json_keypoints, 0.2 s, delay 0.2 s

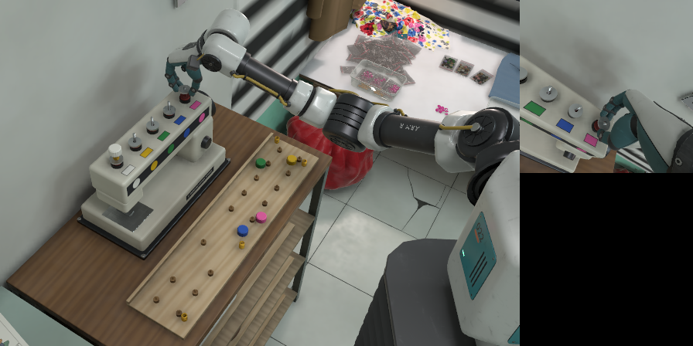R 548 -601 254, 0 0 -100, 86 -51 0, 22, tips 14 28 124, 23 64 125, 7 65 125, -10 43 56, -22 42 51. Base. Camera 439 495 1207, -5 -66 -75, -100 0 7
{"arm": {"points": [547.8, -600.7, 373.7, 530.0, -589.9, 253.7, 566.0, -611.2, 253.7], "thumb": [13.8, 28.0, 124.0], "index": [23.4, 64.5, 125.0], "middle": [6.7, 65.1, 125.1], "ring": [-10.2, 43.3, 55.8], "little": [-22.3, 41.6, 51.0]}, "base": [0.0, 0.0, 0.000]}

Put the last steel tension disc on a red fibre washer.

{"arm": {"points": [547.6, -600.3, 362.1, 536.2, -593.2, 242.1, 559.4, -607.0, 242.1], "thumb": [14.6, 36.3, 122.0], "index": [23.4, 61.2, 124.1], "middle": [6.5, 59.5, 123.1], "ring": [-10.3, 43.5, 55.6], "little": [-21.9, 41.6, 51.4]}, "base": [-0.1, -0.2, 0.000]}
